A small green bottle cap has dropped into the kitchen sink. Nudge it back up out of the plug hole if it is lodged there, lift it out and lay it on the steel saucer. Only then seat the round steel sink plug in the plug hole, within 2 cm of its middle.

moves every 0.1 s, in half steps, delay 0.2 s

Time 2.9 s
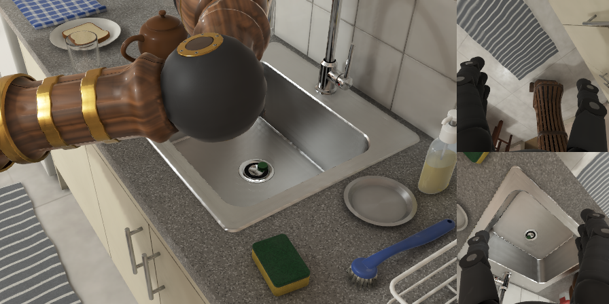C540 R494627441500600500402500522126t500425645i523574647m500574647r477574647e495564355 L328662546500600500598500478126t500576645i523426647m500426647r477426647e310632467

hold
Ri500503499r500503499
Ri500511495r500511495
Ri500517491r500517491
Ri500519489r500519489
Ri500516489r500516489
Ri500512491r500512491
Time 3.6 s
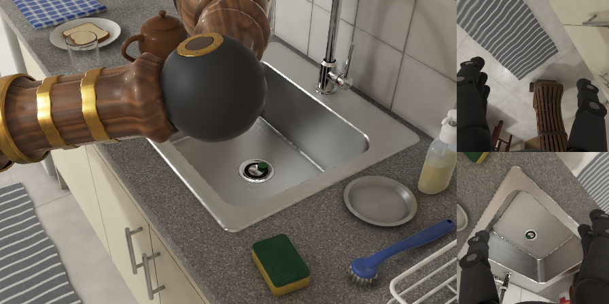C540 R494627441500600500402500522126t500425645i523592637m500574647r477592637e495564355 L328662546500600500598500478126t500576645i523426647m500426647r477426647e310632467

Ri500508493r500508493
Ri500505496r500505496
Rt500501500m500499500
R505500510507500504500t500509500m500491500
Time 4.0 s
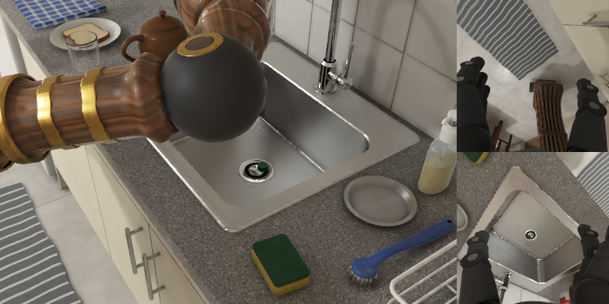C540 R494627441500600500402500522126t500424645i523602630m500574647r477602630e495564355 L328662546500600500598500478126t500576645i523426647m500426647r477426647e310632467

R513500527518498510500t500512500m500488500
R522502548528496516500t500511500m500489500 L501498498
R529504565540496521500t500509499m500490499e510594504
R528506574546494524500t500507499m500489499e509596505
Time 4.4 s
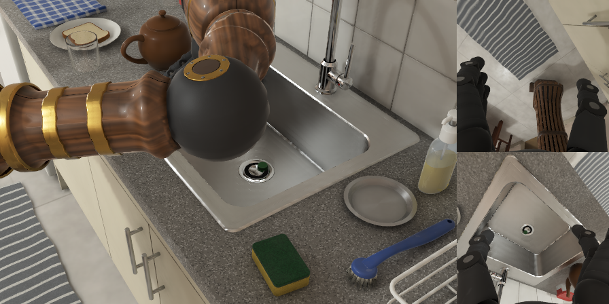C540 R497627447493599512402490520109t500435645i523603629m500562647r477603629e497571354 L328662546500600500598500478126t500576645i523426647m500426647r477426647e310632467

R526510580547492525500t500506500m500489500e505590510
R520512584552492526500t500507500m500488500e499602523
R511518589556490527500t500507500m500487500
R504518590557490526500t500508500m500488500
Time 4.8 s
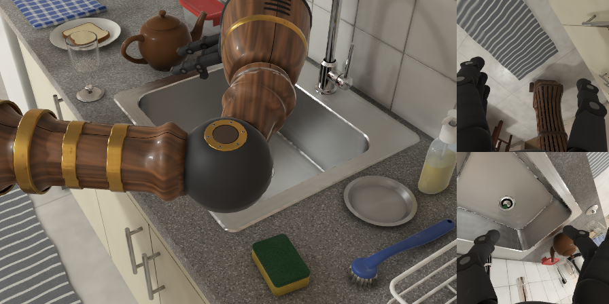C540 R502629465472585545406466506088t500443645i523603629m500548647r477603629e498594357 L328662546500600500598500478126t500576645i523426647m500426647r477426647e310632467

R498518585559492527500t500509500m500488500
R493520573560494525500t500509500m500488500
R496518557562500519500t500509500m500495500
R504520541561512515500t500509500m500495500
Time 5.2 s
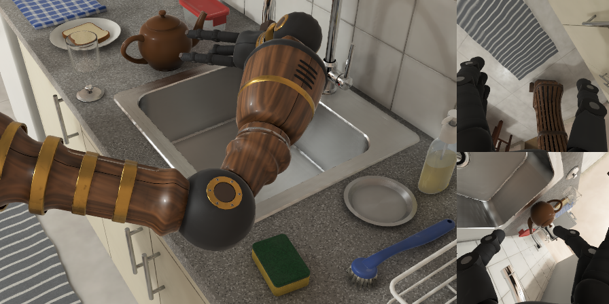C540 R501632484454551573415450481064t500451645i523603629m500534647r477603629e493616364 L328662546500600500598500478126t500576645i523426647m500426647r477426647e310632467

R519524524556524509500t500509500
R529536515547538501500t500511500
R534552513533550492500t500502499m500496499
R531562516520556486500t500512498i500496503m500481495r500496503
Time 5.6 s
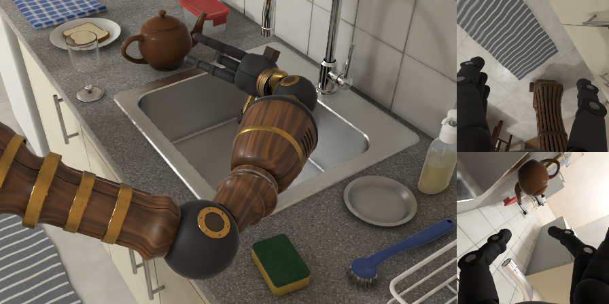C540 R505637491466513593415455475050t500462645i523603629m500529647r477603629e489625359 L328662546500600500598500478126t500576645i523426647m500426647r477426647e310632467

R525562517511560481500t500505500i500499500m500501500r500499500
R519556514504562480500t500505500i500501499r500501499
R516544509499562480500
R514530502492560482500m500504501
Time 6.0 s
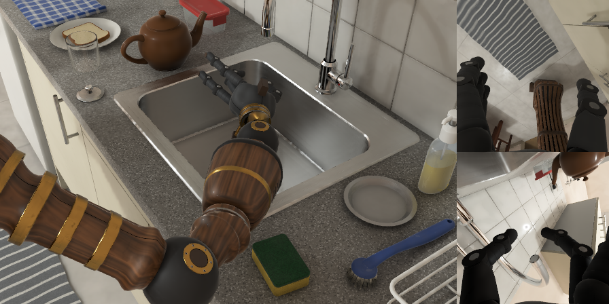C540 R512651495510505599406468511039t500469645i523601630m500525646r477601630e481638355 L328662546500600500598500478126t500576645i523426647m500426647r477426647e310632467

R513520498485560487500
R514518493477556496500
R513522490466548505500
R509532492457534516500
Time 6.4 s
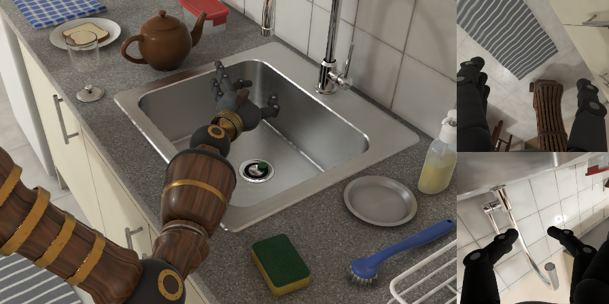C540 R517657494553513584418480554042t500469645i523603629m500529647r477603629e469651361 L328662546500600500598500478126t500576645i523426647m500426647r477426647e310632467

R503546497449516525500
R500556500446504532500
R500562503446494535500
R498564506449490535500
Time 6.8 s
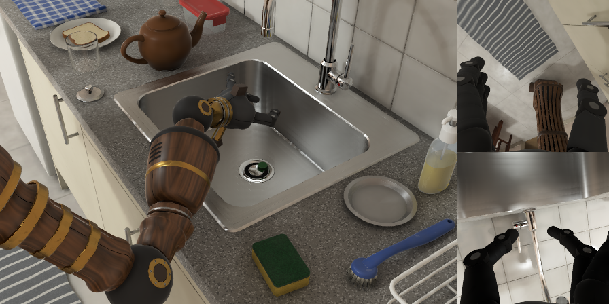C540 R518669492559550564430492571042t500469645i523603629m500529647r477603629e466654372 L328662546500600500598500478126t500576645i523426647m500426647r477426647e310632467

R495562506453488533500
R489556506460488531500
R482546506467492527500
R480538504472494521500
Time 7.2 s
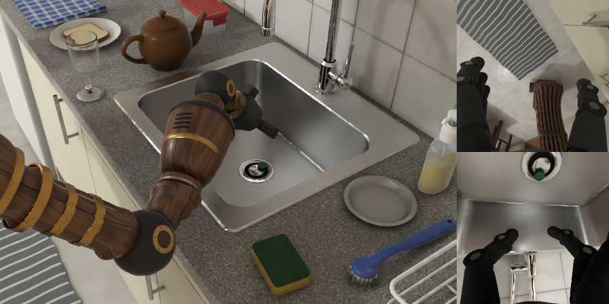C540 R516685494535584542425499566042t500469645i523603629m500529647r477603629e466651388 L328662546500600500598500478126t500576645i523426647m500426647r477426647e310632467

R479530503478494516500
R483520501485496511500
R492510501492498506500
hold
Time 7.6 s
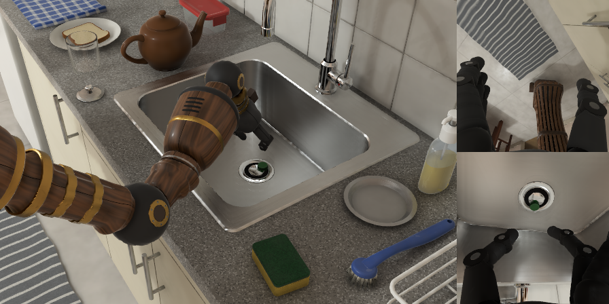C540 R512691494525592531422500563042t500469645i523603629m500529647r477603629e463649398 L328662546500600500598500478126t500576645i523426647m500426647r477426647e310632467

hold
R501498498
hold
hold
R500498500
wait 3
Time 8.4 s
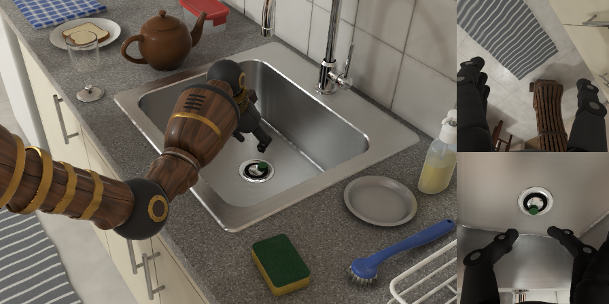C540 R512691494524593530422500563042t500469645i523603629m500529647r477603629e463649399 L328662546500600500598500478126t500576645i523426647m500426647r477426647e310632467

R506510505
R513526516
R517542526
R525550532
R525558532501500498500
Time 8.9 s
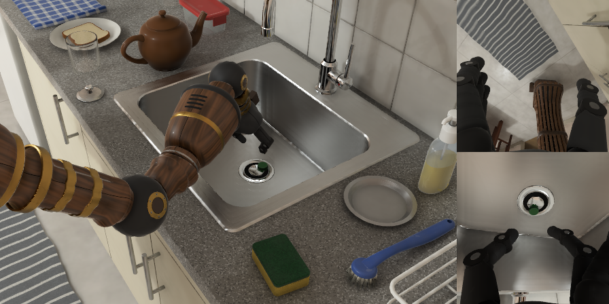C540 R514695496524593530422500563042t500469645i523603629m500529647r477603629e461647404 L328662546500600500598500478126t500576645i523426647m500426647r477426647e310632467

R524560531
R516556522
R509548511
R505538504
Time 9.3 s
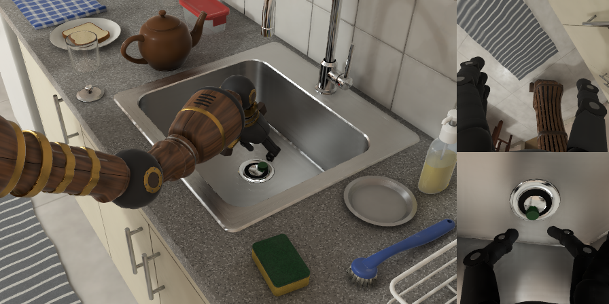C540 R519708504524592530422500563042t500469645i523603629m500529647r477603629e459641416 L328662546500600500598500478126t500576645i523426647m500426647r477426647e310632467

R502528501
R502520501500500500500
R500514500
hold
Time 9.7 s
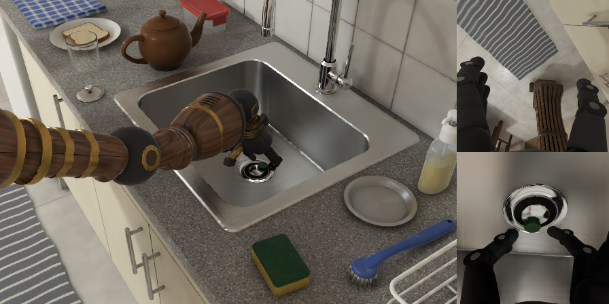C540 R520716504524592530422500563042t500469645i523603629m500529647r477603629e458637421 L328662546500600500598500478126t500576645i523426647m500426647r477426647e310632467

hold
hold
Rt500504500m500496500
R500500500m500495500
Rt500505500m500495500
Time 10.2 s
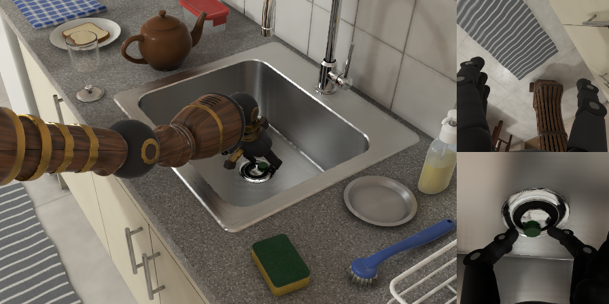C540 R520717505524592530422500563041t500470645i523603629m500529647r477603629e458636421 L328662546500600500598500478126t500576645i523426647m500426647r477426647e310632467

Rt500504500m500495500
Rt500504500m500495500
Rt500504500m500495500
Rt500504500m500495500
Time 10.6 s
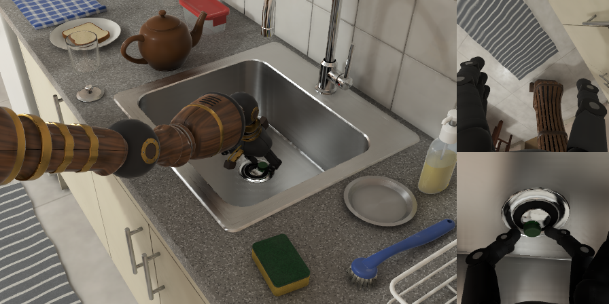C540 R520717505524592530422500563032t500474645i523603629m500523647r477603629e458636421 L328662546500600500598500478126t500576645i523426647m500426647r477426647e310632467

Rt500504500m500495500
Rt500504500m500495500
Rt500502499i500499501m500496498r500499501
Rt500505498i500495504m500491496r500495504
R501500498t500508497i500494505m500487495r500494505
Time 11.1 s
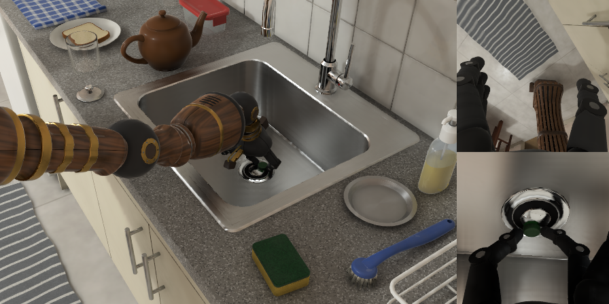C540 R520717505524592530422500563024t500477645i523603629m500519647r477603629e458636421 L328662546500600500598500478126t500576645i523426647m500426647r477426647e310632467

Ri500494505r500494505
R501496498t500506499i500494505m500492498r500494505
R501484498500504500500t500503499i500494505m500496499r500494505
R502466494500508500500i500493505r500493505
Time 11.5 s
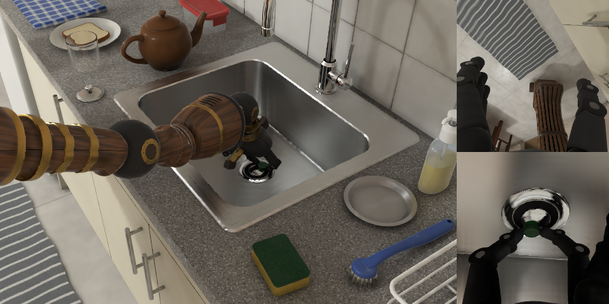C540 R520717505524592530422500563022t500477644i523597634m500517646r477597634e458636421 L328662546500600500598500478126t500576645i523426647m500426647r477426647e310632467

R510448485500514500500
R519434474500520500500t500504499i500498501m500494498r500498501
R527424463502524501500t500505499i500497501m500493498r500497501
R536422449502526501500t500506498i500496502m500492497r500496502
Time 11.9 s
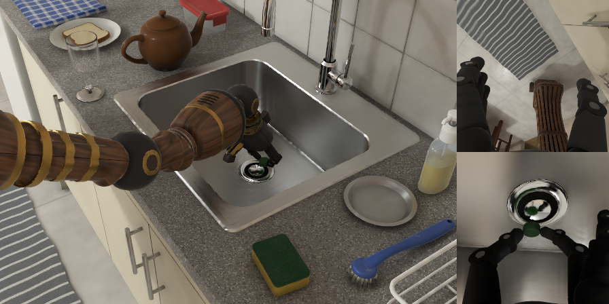C540 R522708502526592528428500569023t500477644i523590639m500518646r477590639e460641414 L328662546500600500598500478126t500576645i523426647m500426647r477426647e310632467

R541424443502526501500t500507498i500494504m500490496r500494504
R545426439500526500500i500494504m500489496r500494504
R546430437500526500500t500508498i500494503m500488496r500494503
R546430437502528501500i500497501r500497501
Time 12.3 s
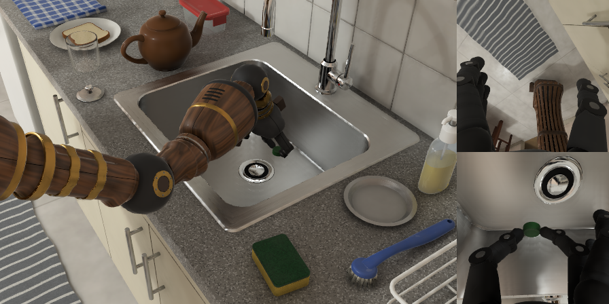C540 R530692491531592523443499582022t500477644i523585642m500517646r477585642e468642403 L328662546500600500598500478126t500576645i523426647m500426647r477426647e310632467

R545430436502528501500i500498501r500498501
R545430436500526500500i500497501r500497501
R546436434500526500500
R550442430500528500500t500507498m500491497
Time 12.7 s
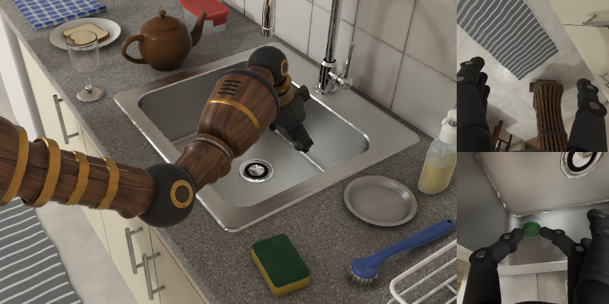C540 R540676477535592517461498592022t500478645i523580644m500517646r477580644e477637393 L328662546500600500598500478126t500576645i523426647m500426647r477426647e310632467

R552460421500528500500t500504499i500501500m500495499r500501500
R555476415500528500500i500505498m500496499r500505498
R557488412502528501500t500503499i500507497r500507497
R556496414502526501500i500506496r500506496
